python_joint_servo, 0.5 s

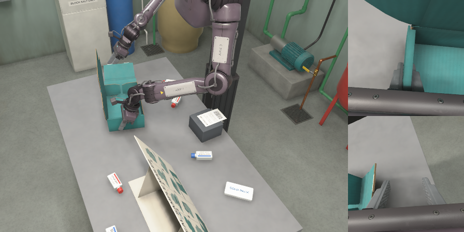R joints -25 44 -21 102 0 -27 59, 409 -284 82, 63 7 -77, -10 -98 -18, 59. L joints 6 23 -43 81 -10 -48 47, 465 120 23, 41 -7 -91, -16 -99 0, 9. Torso joints 933. Base. Camera 651 1155 1118, -28 -65 -70, -93 37 3
right.servo_j([-0.437, 0.773, -0.363, 1.788, -0.008, -0.474, 1.036])
right.gripper.move(0.059)
left.servo_j([0.104, 0.410, -0.748, 1.413, -0.169, -0.846, 0.815])
left.gripper.move(0.009)
torso.move(0.933)
base.move(0.000, 0.000, 0.000)

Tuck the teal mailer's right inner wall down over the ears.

right.servo_j([-0.358, 0.688, -0.463, 1.936, 0.044, -0.683, 0.974])
left.servo_j([0.105, 0.411, -0.757, 1.405, -0.152, -0.832, 0.811])
left.gripper.move(0.006)
base.move(0.000, 0.000, -0.001)
